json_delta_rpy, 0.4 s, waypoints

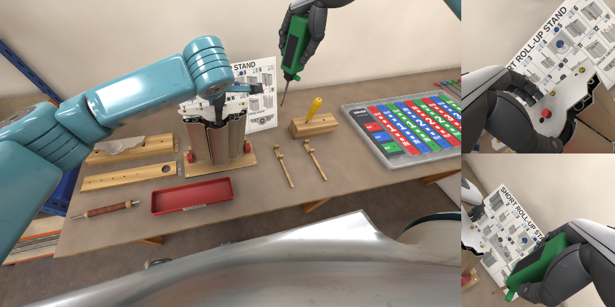R 471 -253 427, 0 0 -100, 95 31 0, 36, tips 15 20 124, 24 71 125, 6 71 125. L 489 -66 279, 2 0 -100, -100 3 -2, 62, tips 15 -8 124, 24 -85 125, 7 -85 125. Base. Camera 119 -17 623, 53 -13 -84, -24 -97 0

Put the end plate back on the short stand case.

{"right": {"position": {"x": -0.4, "y": 0.0, "z": 0.9}, "grip": 0.22, "thumb": {"thumb_x": 3.0, "thumb_y": 31.1, "thumb_z": -9.1}, "index": {"index_x": -1.9, "index_y": -17.0, "index_z": -5.0}, "middle": {"middle_x": -0.6, "middle_y": -14.8, "middle_z": -5.1}}, "left": {"position": {"x": 0.0, "y": -0.7, "z": -7.5}, "rotation": {"roll": -1.1, "pitch": -0.2, "yaw": 1.0}, "grip": 0.49, "thumb": {"thumb_x": 0.4, "thumb_y": -8.7, "thumb_z": -0.1}, "index": {"index_x": -0.2, "index_y": 3.0, "index_z": 0.0}, "middle": {"middle_x": -0.1, "middle_y": 4.9, "middle_z": -0.8}}, "base": {"forward": 0.1, "left": 0.0, "turn_left": 0.0}}
